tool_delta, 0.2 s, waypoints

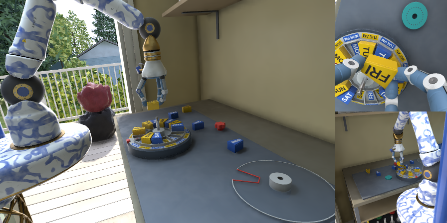R -55 171 717, -1 100 1, 97 1 26, 32, tips 0 -46 147, 10 7 146, -11 7 146. Base. Camera 318, -3 29 96, 100 10 0

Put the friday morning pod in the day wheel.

R450519501500499525485t500511498i496495498m504494497
